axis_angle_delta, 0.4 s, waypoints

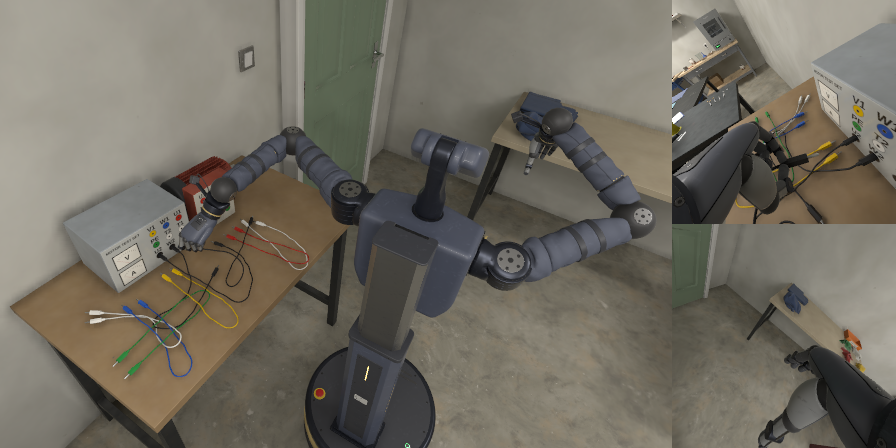R 506 -186 397, 0 0 -100, 100 0 0, 96, tips 15 -12 123, 21 106 124, 4 106 125, -13 107 122, -28 104 102. L -189 616 160, 2 20 -98, 99 -11 0, 0, tips 17 -38 106, 19 -53 108, 6 -45 63, -10 -43 56, -22 -42 51. Base. Camera -773 -149 1107, 66 32 -68, 49 -87 7

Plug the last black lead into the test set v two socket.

right position: 0.0 0.0 0.0; thumb: 0.0 0.0 0.0
left position: 6.3 4.6 -11.2; rotation: 0.71 -0.02 0.70 6.2; thumb: 0.3 -1.3 -0.7; index: 0.2 1.1 -0.7; middle: 0.0 0.0 0.0; ring: 0.0 0.0 0.0; little: 0.1 0.1 0.1
base: 0.0 0.0 0.0
